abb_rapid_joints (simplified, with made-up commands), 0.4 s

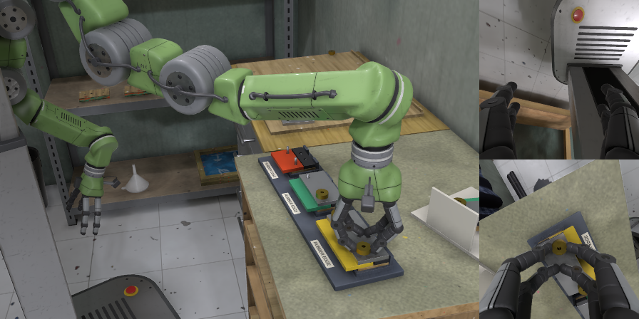R joints 63 27 42 32 135 126 -62, 334 -691 924, 0 0 -100, -70 71 0, 17, tips 18 -16 146, 18 17 146, -18 7 143, -18 -6 142. L joints -6 -22 -9 80 157 87 -111, 59 189 552, -42 0 -91, 0 -100 0, 126, tips 18 74 147, 18 -74 147, -18 -74 147, -18 74 147. Torso joints 742. Base. Camera -165 -1153 1465, 44 74 -50, 85 -53 -5
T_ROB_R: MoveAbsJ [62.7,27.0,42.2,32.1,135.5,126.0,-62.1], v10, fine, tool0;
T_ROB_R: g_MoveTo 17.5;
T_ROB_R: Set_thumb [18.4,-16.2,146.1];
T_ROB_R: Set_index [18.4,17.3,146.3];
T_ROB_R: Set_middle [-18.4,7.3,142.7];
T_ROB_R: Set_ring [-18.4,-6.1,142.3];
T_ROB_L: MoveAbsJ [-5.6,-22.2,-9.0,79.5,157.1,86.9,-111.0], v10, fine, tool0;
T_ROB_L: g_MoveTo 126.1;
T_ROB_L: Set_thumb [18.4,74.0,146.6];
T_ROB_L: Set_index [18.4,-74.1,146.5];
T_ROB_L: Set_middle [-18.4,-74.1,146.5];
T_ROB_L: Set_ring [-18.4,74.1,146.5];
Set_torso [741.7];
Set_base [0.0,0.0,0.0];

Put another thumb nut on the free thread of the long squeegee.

T_ROB_R: MoveAbsJ [63.1,34.5,30.0,37.2,135.2,126.6,-10.5], v150, fine, tool0;
T_ROB_R: g_MoveTo 3.0;
T_ROB_R: Set_thumb [18.5,-7.6,142.9];
T_ROB_R: Set_index [18.4,4.4,141.8];
T_ROB_R: Set_middle [-18.4,5.6,142.2];
T_ROB_R: Set_ring [-18.4,-4.4,141.3];
T_ROB_L: MoveAbsJ [-5.7,-22.2,-9.0,79.5,157.1,87.0,-111.0], v10, fine, tool0;
Set_base [0.1,0.0,0.0];
